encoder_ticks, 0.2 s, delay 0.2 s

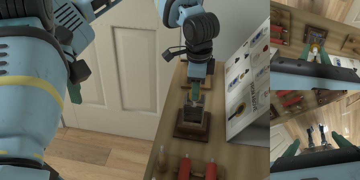R joints 132 12 -56 118 -61 115 -64, 296 -42 353, 0 0 -100, 0 -100 0, 110. L joints -23 119 47 112 102 -75 -129, 467 350 145, 1 0 -100, -14 99 0, 34. Torso joints 364. Base. Camera 573 -315 704, -32 70 -64, 93 37 -6
3544,2184,1413,3391,1358,3359,1322,110,1783,3399,2585,3328,3208,1199,583,34,364,0,0,2048

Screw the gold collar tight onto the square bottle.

3544,2184,1413,3391,1358,3359,1322,110,1784,3398,2585,3328,3209,1200,565,25,364,0,0,2048
